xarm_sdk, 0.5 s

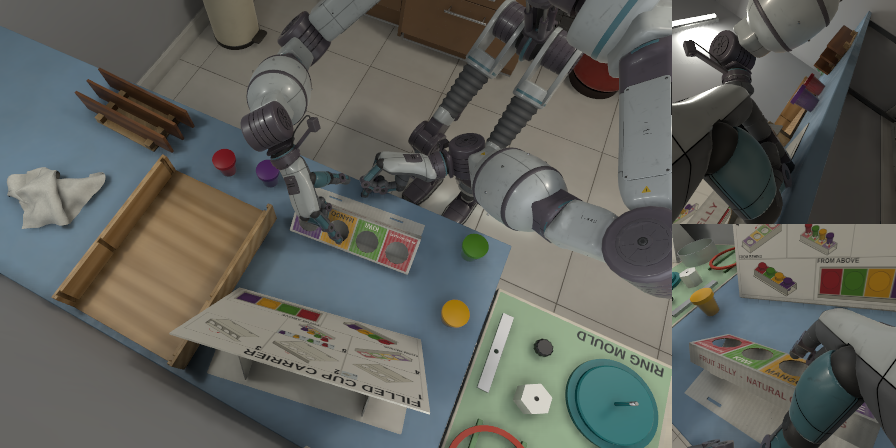R 649 -13 841, -50 43 -75, 79 59 -19, 85, tips 22 -14 152, 21 130 153, 9 54 93. L 555 -10 793, 68 -18 -71, -44 67 -60, 0, tips 30 -54 100, 26 -59 154, 8 -54 93. Camera 957 284 1735, -28 -29 -92, -69 72 -1
right.set_servo_cartesian([648.9, -13.5, 841.0, -165.7, -39.6, 117.4])
right.set_gripper_position(610)
right.move_thumb(21.9, -13.7, 151.6)
right.move_index(21.4, 129.8, 152.6)
right.move_middle(8.5, 54.3, 93.2)
left.set_servo_cartesian([554.8, -10.1, 792.9, -139.6, 22.0, -128.7])
left.set_gripper_position(0)
left.move_thumb(30.0, -54.2, 99.9)
left.move_index(25.8, -59.4, 153.5)
left.move_middle(8.0, -54.0, 93.2)

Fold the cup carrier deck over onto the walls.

right.set_servo_cartesian([671.8, -5.7, 805.8, -177.1, -35.6, 125.2])
right.set_gripper_position(612)
right.move_thumb(22.1, -13.8, 151.6)
right.move_index(22.2, 129.7, 152.2)
right.move_middle(9.4, 54.3, 93.3)
left.set_servo_cartesian([556.4, -7.4, 777.4, -141.1, 22.1, -129.2])
left.move_thumb(29.2, -55.2, 99.2)
left.move_index(30.8, -34.7, 141.6)
left.move_middle(8.0, -54.4, 93.9)
